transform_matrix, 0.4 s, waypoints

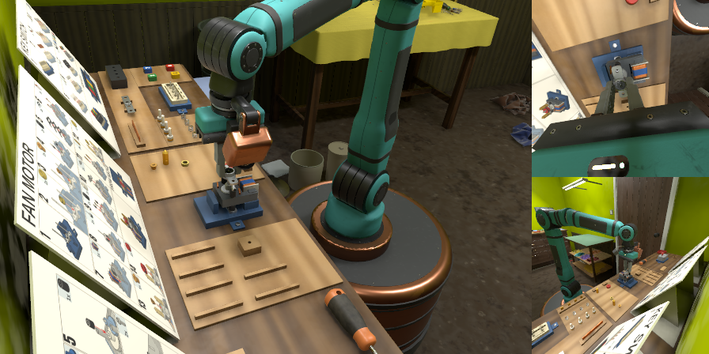R 603 132 95, 0 0 -100, -98 17 0, 21. Camera 964 728 565, -49 -66 -57, -82 56 7
matrix: -0.174 -0.985 -0.002 0.603 -0.985 0.174 0.000 0.132 0.000 0.002 -1.000 0.095; gripper: 0.021

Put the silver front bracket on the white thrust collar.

matrix: -0.174 -0.985 -0.002 0.603 -0.985 0.174 0.001 0.132 0.000 0.002 -1.000 0.086; gripper: 0.015
